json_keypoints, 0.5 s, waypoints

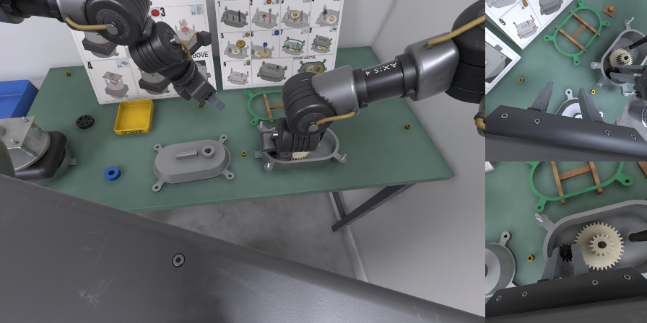R 495 25 55, 45 17 -87, 36 -93 0, 21. L 527 212 155, 38 -32 -87, -64 -77 0, 48. Base. Head 16 60. Camera 115 18 591, 48 14 -87, 27 -96 0
{"right": {"points": [440.9, 4.2, 159.4, 487.7, 44.4, 54.5, 502.7, 6.0, 54.5]}, "left": {"points": [481.1, 250.6, 259.4, 505.1, 186.5, 155.1, 548.6, 238.3, 155.3]}, "base": [0.0, 0.0, 0.000], "head": [0.274, 1.046]}

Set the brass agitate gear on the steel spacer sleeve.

{"right": {"points": [436.6, 3.3, 168.1, 480.6, 50.4, 63.1, 501.0, -2.0, 63.2]}, "left": {"points": [480.7, 250.7, 259.6, 504.9, 186.4, 155.6, 548.3, 238.3, 155.6]}, "base": [0.4, 0.0, 0.001]}
